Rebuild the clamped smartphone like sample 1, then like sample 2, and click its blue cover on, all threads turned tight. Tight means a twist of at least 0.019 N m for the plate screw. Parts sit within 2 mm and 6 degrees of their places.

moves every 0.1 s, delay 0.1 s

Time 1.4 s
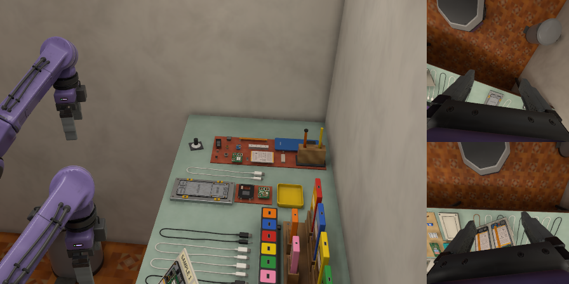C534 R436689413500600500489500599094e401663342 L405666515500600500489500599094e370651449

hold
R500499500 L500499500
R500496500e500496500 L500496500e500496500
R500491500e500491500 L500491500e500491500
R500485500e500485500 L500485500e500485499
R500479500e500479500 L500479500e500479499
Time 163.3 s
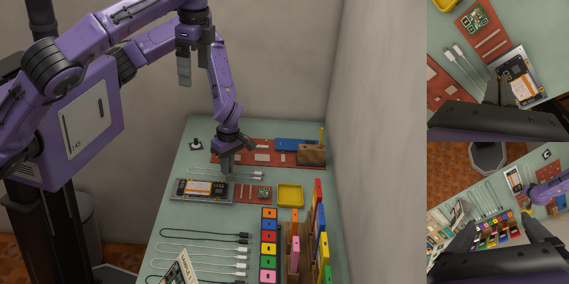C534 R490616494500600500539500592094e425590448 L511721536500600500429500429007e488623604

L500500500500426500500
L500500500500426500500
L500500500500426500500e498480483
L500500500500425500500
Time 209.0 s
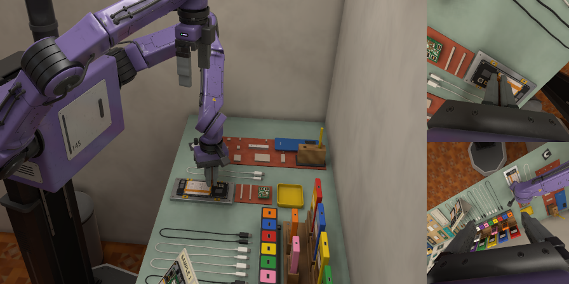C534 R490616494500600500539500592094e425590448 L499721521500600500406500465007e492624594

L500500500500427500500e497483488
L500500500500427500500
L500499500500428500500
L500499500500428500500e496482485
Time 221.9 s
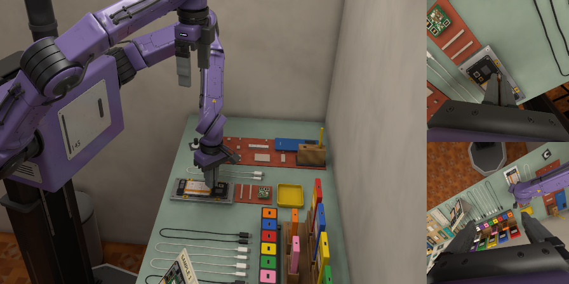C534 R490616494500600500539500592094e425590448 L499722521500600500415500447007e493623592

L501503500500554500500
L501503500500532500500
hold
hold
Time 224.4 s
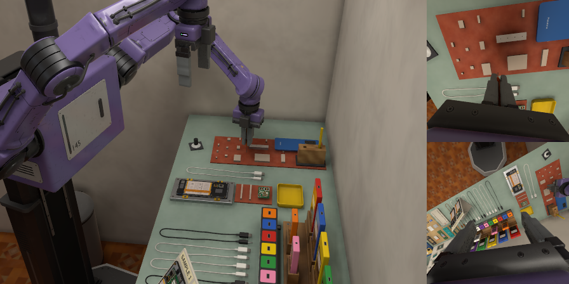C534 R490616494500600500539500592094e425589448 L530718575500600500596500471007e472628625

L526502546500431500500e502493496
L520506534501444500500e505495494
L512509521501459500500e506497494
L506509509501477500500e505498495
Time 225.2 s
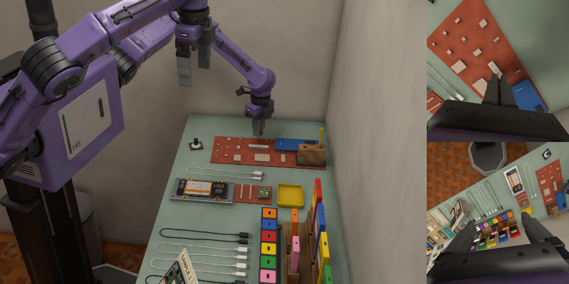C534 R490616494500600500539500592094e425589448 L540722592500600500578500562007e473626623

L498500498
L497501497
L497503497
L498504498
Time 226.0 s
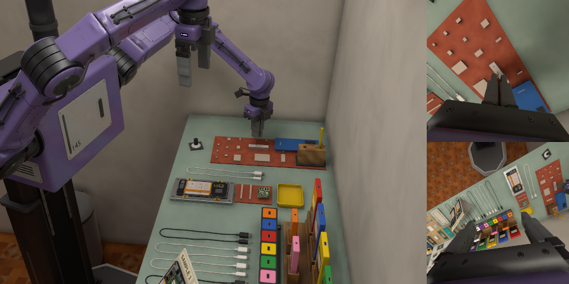C534 R490616494500600500539500592094e425590448 L539723591500600500578500562007e474626623

hold
L500500500
L499493499500499500500
L497486496500496500500
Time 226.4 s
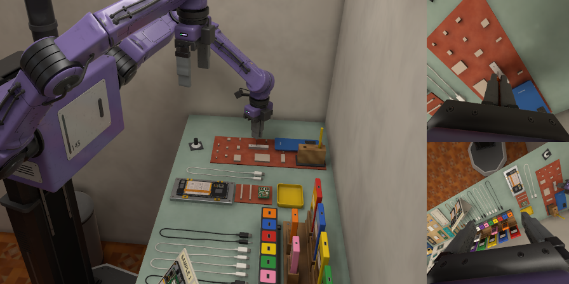C534 R490616494500600500539500592094e425589448 L539723591500600500578500562007e474626622

L489483484500486500500
L480486469500474500500e498477491
L469492454500463500500e503470482
L463496445500456500500e507465473
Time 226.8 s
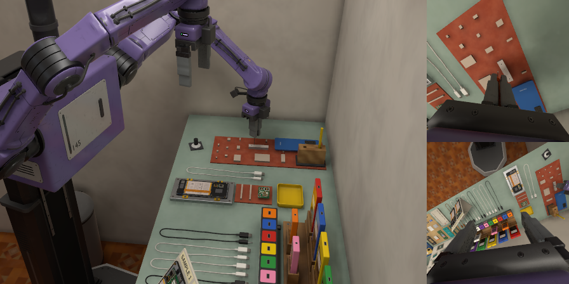C534 R490616494500600500539500592094e425590448 L537719587500600500571500571007e473622622

L460498440500453500500e510462464
L459500439499451501500
L458500438499451501500
L459500438499451501500e511463441
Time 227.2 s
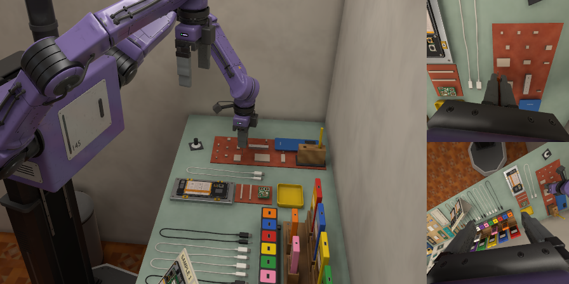C534 R490616494500600500539500592094e425590448 L524718567501600501523499597007e475610612

L458500438499451500500e508465435
L459500439499451500500e505469431
L461501442499454500500e501474432
L465501449499459500500
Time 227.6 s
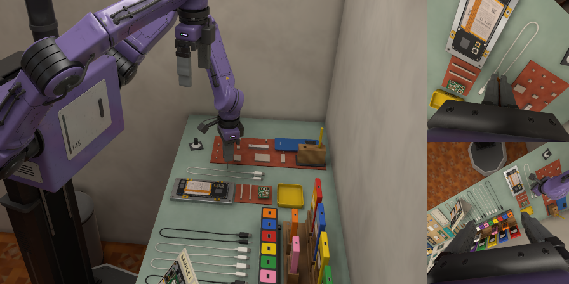C534 R490616494500600500539500592094e425590448 L511718548501600501470499595007e478599592

L474504462499469500500
L483507475499479501500
L492507487499489501500
hold
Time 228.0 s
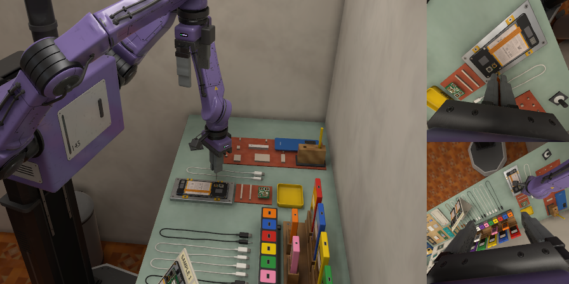C534 R490616493500600500539500592094e425589448 L503720536500600501440500580007e478593574

hold
hold
hold
L499500502
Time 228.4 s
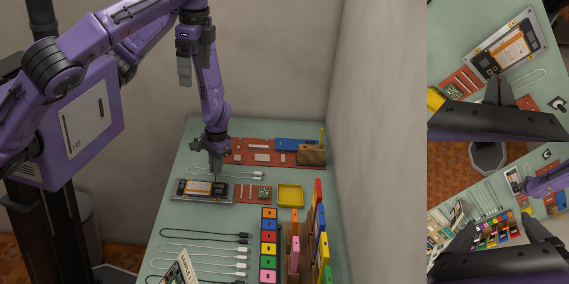C534 R490616494500600500539500592094e425589448 L502720536500600500438500579007e478594572

L498500504
L497500504
L496500503
L496500501
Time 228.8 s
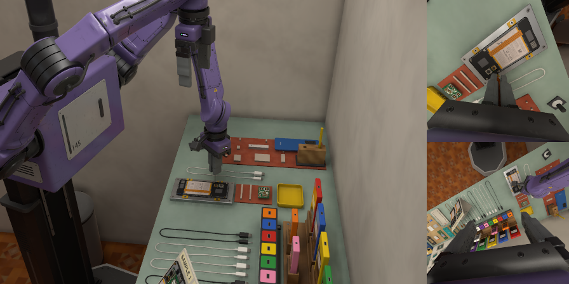C534 R490616494500600500539500592094e425589448 L502721537500600500438500579007e478593572

hold
L498500500
hold
hold
hold
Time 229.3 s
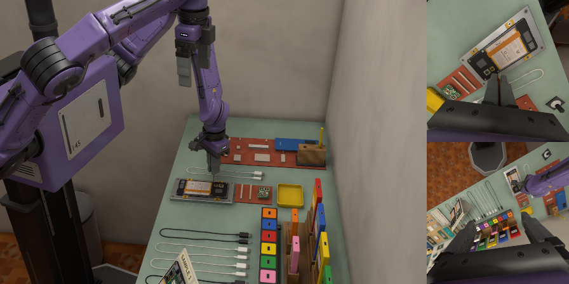C534 R490616494500600500539500592094e425589448 L501721537500600500438500579007e477593572

L500499500
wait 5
L499501501
hold
hold
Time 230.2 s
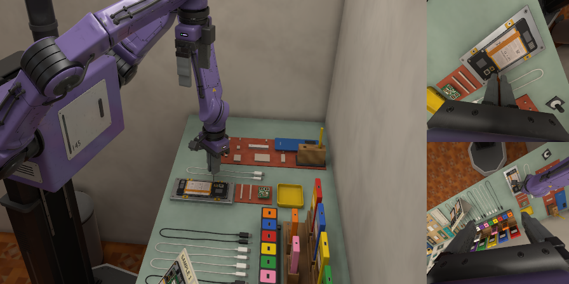C534 R490616494500600500539500592094e425589448 L501721537500600500438500579007e477593572

L500501500
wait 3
L500498500
L500497500
hold
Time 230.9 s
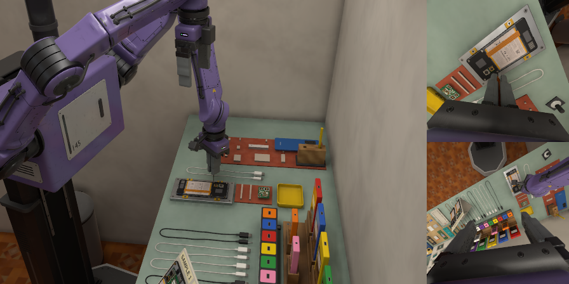C534 R490616494500600500539500592094e425589448 L501721537500600500438500579007e478593572

hold
L500500499
hold
hold
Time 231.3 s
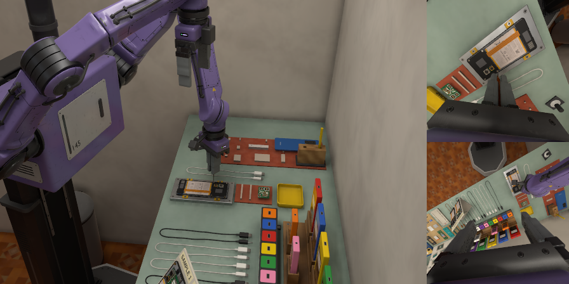C534 R490616494500600500539500592094e425589448 L501720537500600500438500579007e477593572

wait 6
L500500500
hold
hold
hold
L500499500
L500498500
hold
hold
L500501500
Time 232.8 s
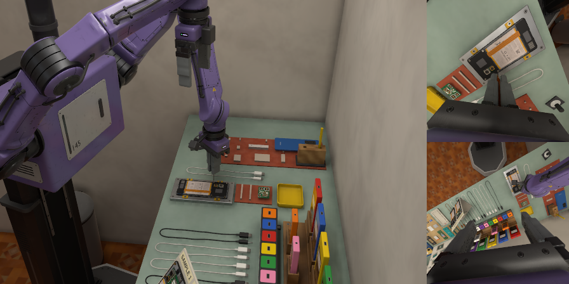C534 R490616494500600500539500592094e425589448 L501720537500600500438500579007e477593572

hold
L500502500
hold
hold
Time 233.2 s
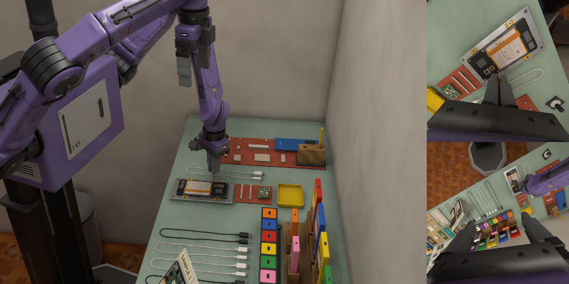C534 R490616494500600500539500592094e425589448 L501720537500600500438500579007e477593572

hold
L499499500
L499498500
hold
L500500500
hold
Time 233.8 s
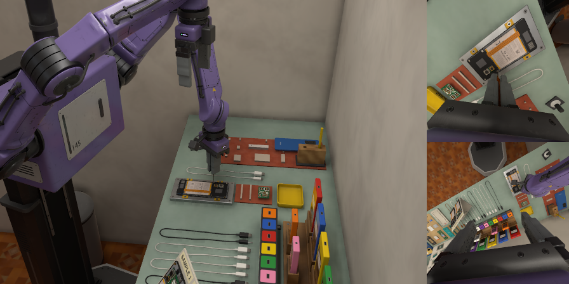C534 R490616494500600500539500592094e425589448 L501720537500600500438500579007e477593572

hold
L500501500
hold
hold
hold
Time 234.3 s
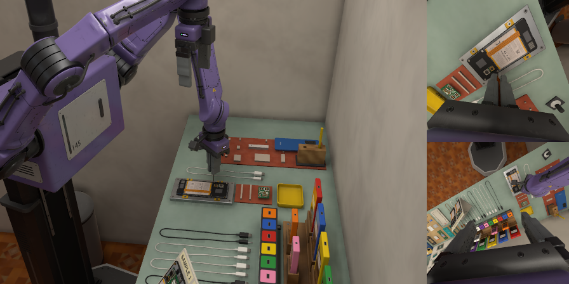C534 R490616494500600500539500592094e425589448 L501721537500600500438500579007e477593572

L500499500
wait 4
L500500500
L500501500
hold
hold
hold
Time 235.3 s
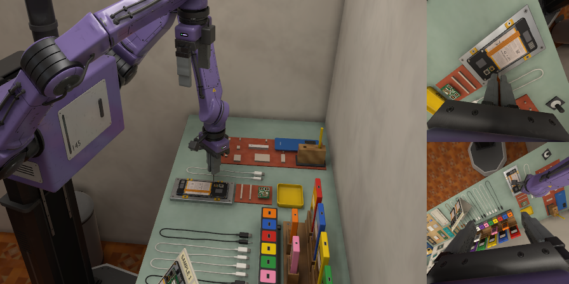C534 R490616494500600500539500592094e425589448 L501721537500600500438500579007e477593572

hold
L500501500
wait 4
L500501500
L500502500
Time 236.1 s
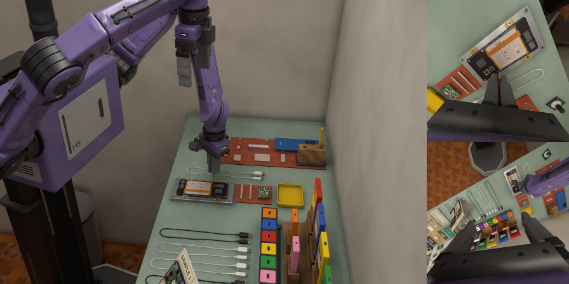C534 R490616494500600500539500592094e425589448 L501721537500600500438500579007e478593572

L500503500
hold
hold
hold
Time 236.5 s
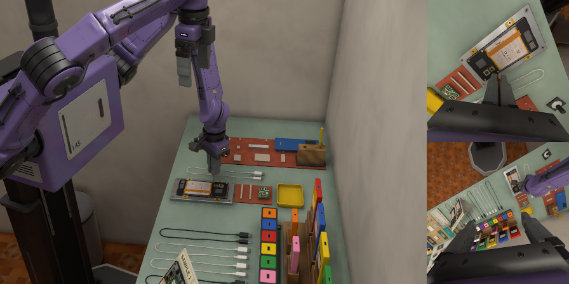C534 R490616494500600500539500592094e425589448 L501722537500600500438500579007e478593571

hold
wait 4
L500501500
hold
hold
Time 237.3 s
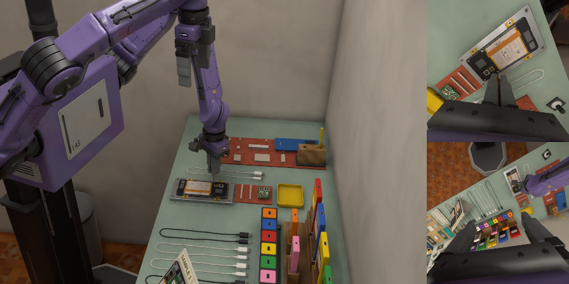C534 R490616494500600500539500592094e425589448 L501722537500600500438500579007e478593571

hold
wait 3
L500502500
L500503500500503500500
L500503500500521500500e505506510
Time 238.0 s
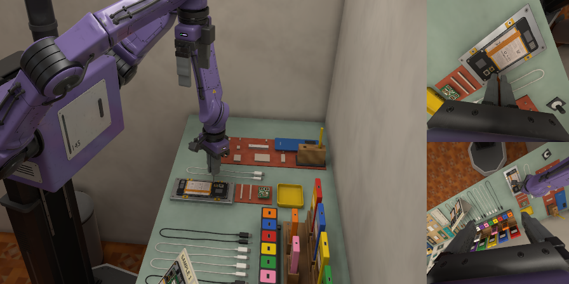C534 R490616494500600500539500592094e425589448 L501722537500600500438500579007e478593571

L500503500500542500500
L500503500500560500500e512516532
L499503500500568500500
L499503500500570500500e513522538
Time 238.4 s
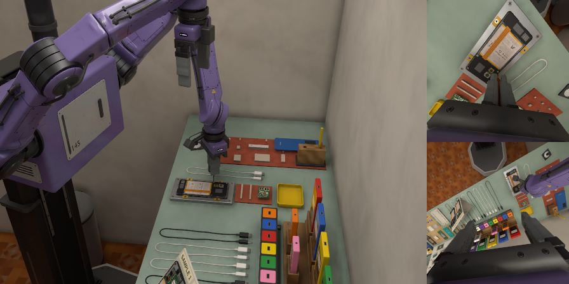C534 R490616494500600500539500592094e425590448 L501722537500600500467500595007e479595576

L500503500500571501500
L500503500500571501500
L500503500500571501500e509526532
L500503499500571501500
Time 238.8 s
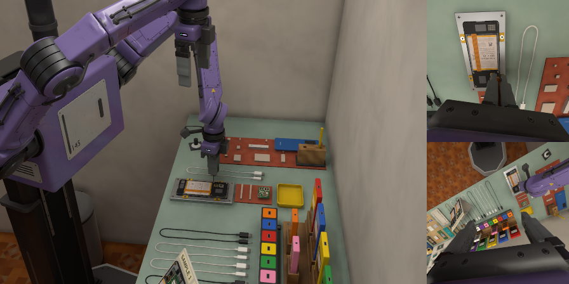C534 R490616494500600500539500592094e425589448 L501722537501600501542499591007e483602587

L499503500500572500500e507526528
L499503500500572500500
L500503500499572500500
L500503500500571501500e504523521
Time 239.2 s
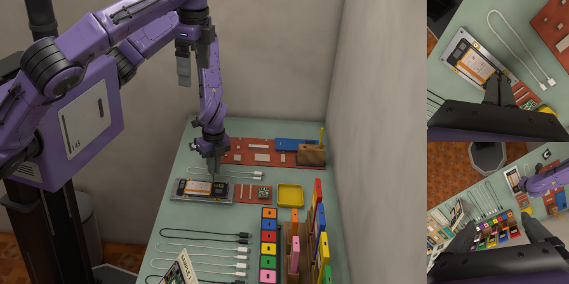C534 R490616494500600500539500592094e425589448 L501722537501600501593499536007e485609595

L500502500500571501500
L500503500500571501500
L499502500500571500500e502522515
L499502500500572500500
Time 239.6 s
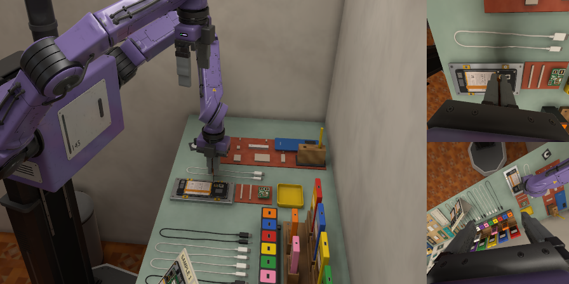C534 R490616494500600500539500592094e425589448 L501722537500600500592500461007e486615601

L499502500500572500500
L500503500500572501500e501518512
L500502500500571501500
L500502500500571501500
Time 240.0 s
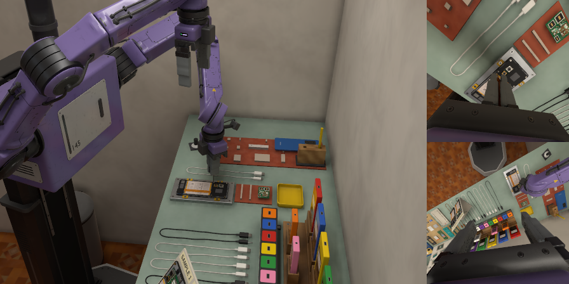C534 R490616494500600500539500592094e425590448 L501722537501600500539500408007e486620605

L500502500500571500500e500516510
L500502500500571500500
L500502500500572500500
L501502500500572501500
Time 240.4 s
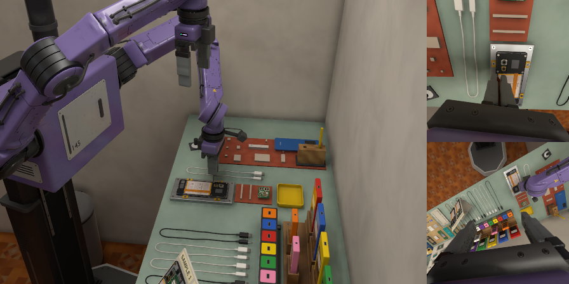C534 R490616494500600500539500592094e425590448 L501722537501600501464501407007e486625608

L501502500500568501500e500513506
L501502500499550501500
L500502500499529500500
hold
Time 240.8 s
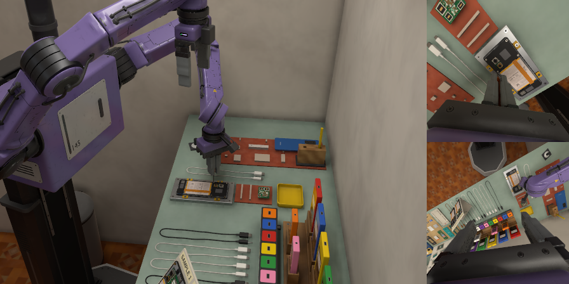C534 R490616494500600500539500592094e425589448 L501722537500600501411501454007e486628610

hold
hold
hold
L500500500
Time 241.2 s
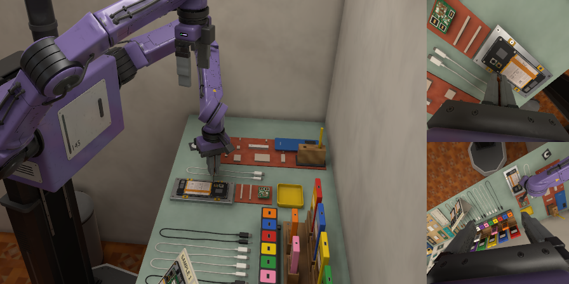C534 R490616494500600500539500592094e425589448 L501722537501600500407501464007e486629610

L500497500500496500500
L501497499500478500500
L501497499500457500500
L500498499500439500500e500489496
L500499500500431500500
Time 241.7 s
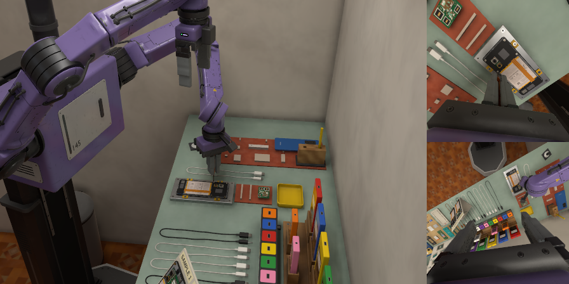C534 R490616494500600500539500592094e425589448 L501721537500600500411500454007e486628610

L500499500500429500500
L500500500500428500500e500487494
L500500500500428500500
L500500499500427500500
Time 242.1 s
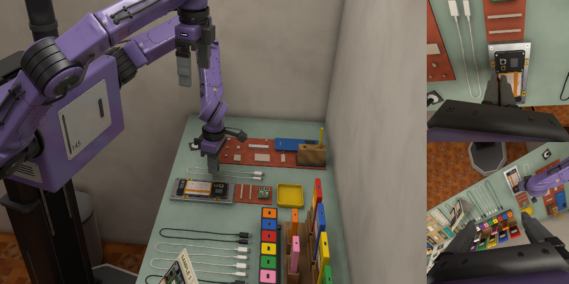C534 R490616494500600500539500592094e425590448 L501721537500600500474500403007e486624608

L500500500500427500500e500485491
L500500500500427500500
L500500500500428500500
L500500500500428500500e499483487
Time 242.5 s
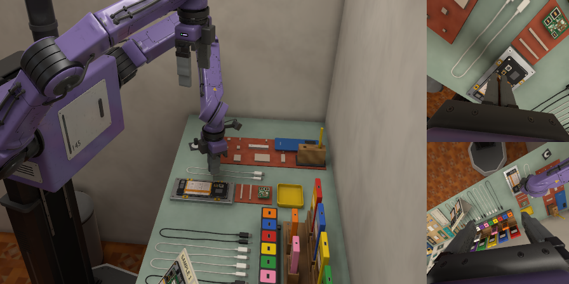C534 R490616494500600500539500592094e425589448 L501721537500600500551500414007e486619605

L500499500500428500500
L500499499500427500500e498482486
L500499500500427500500
L500500500500427500500
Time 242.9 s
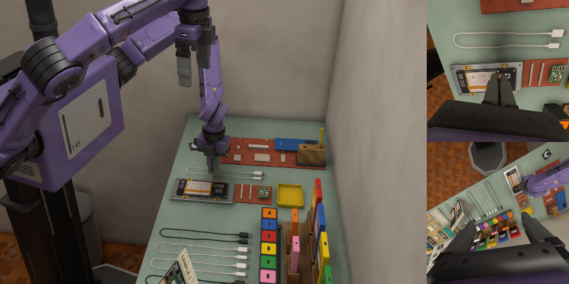C534 R490616494500600500539500592094e425589448 L501721537500600500597500475007e485613601

L500500500500428500500e496479479
L500500500500428500500
L500500500500428500500e494479476
L500500500500427500500
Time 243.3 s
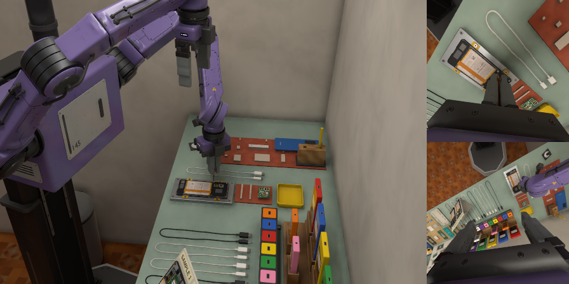C534 R490616494500600500539500592094e425590448 L501721537500600500586500551007e484607594

L500500500500427500500e492478470
L500499500499427500500
L500499501499428500500e490480468
L500499500500428500500
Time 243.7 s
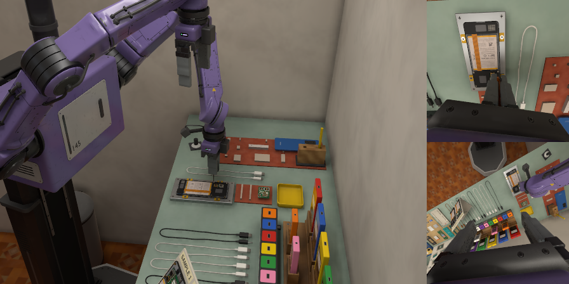C534 R490616494500600500539500592094e425590448 L501721537500600500524500597007e482600584

L500500501500428500500e489483464
L501500500500428500500
L500500500500428500500
L500500500500431500500e488490468
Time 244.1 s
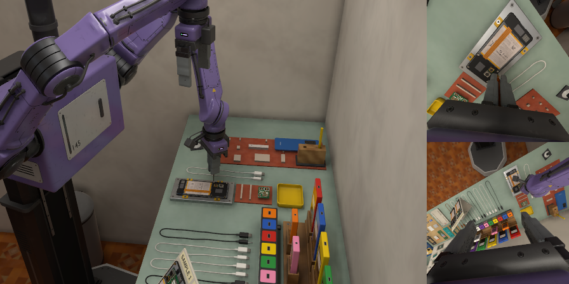C534 R490616494500600500539500592094e425589448 L501721537500600500448500585007e478594573

L500502500500449500500
L501505500500475500500
L500505500500512500500
L500504500500543500500e509507517
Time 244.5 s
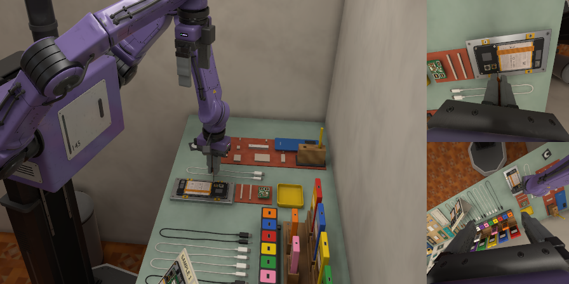C534 R490616493500600500539500592094e425590448 L501721537500600500408500539007e475591565

L500503500500564499500e512510528
L500503500500574500500
L500503500500577500500
L500503500500578500500e515521541
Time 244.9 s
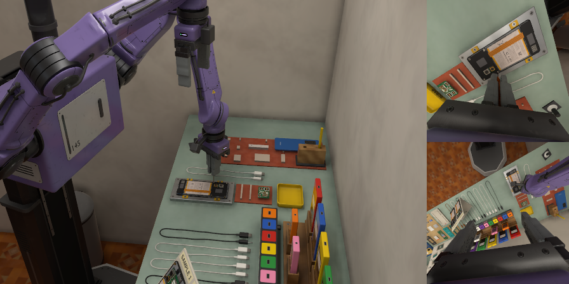C534 R490616494500600500539500592094e425589448 L501722537501600500440500580007e478593571

L500503500500578500500
L500503500500578500500
L501503500500578501500e512527538
L501503500500578501500
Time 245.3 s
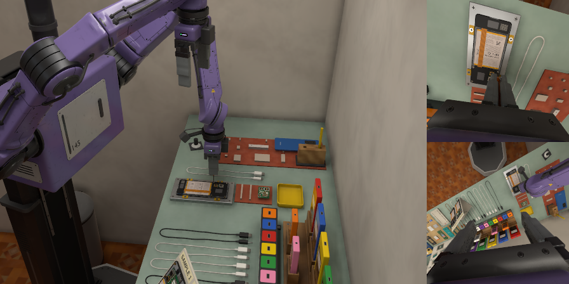C534 R490616494500600500539500592094e425590448 L501722537501600500519500598007e482599583

L500503500500578500500e509529534
L500503500500578500500
L500503499500578500500e506527528
L500502500500578500500
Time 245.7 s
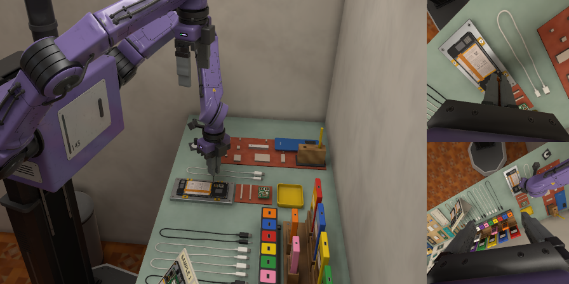C534 R490616494500600500539500592094e425590448 L501722537500600500585499552007e484607593

L500502500500578500500
L500502500499578500500e503525520
L500503500500578500500
L500502500500578500500e502523517
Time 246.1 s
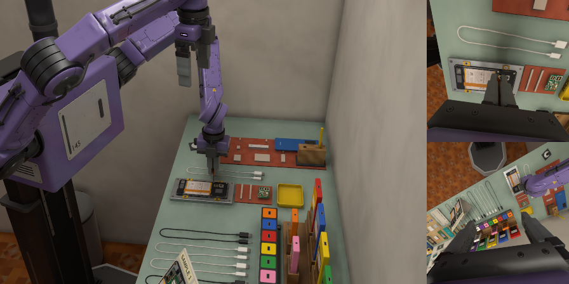C534 R490616494500600500539500592094e425590448 L501722537500600500596500472007e485614600

L501502500500578500500
L501502500500578500500
L501502500500578500500e501519512
L501502500500578500500
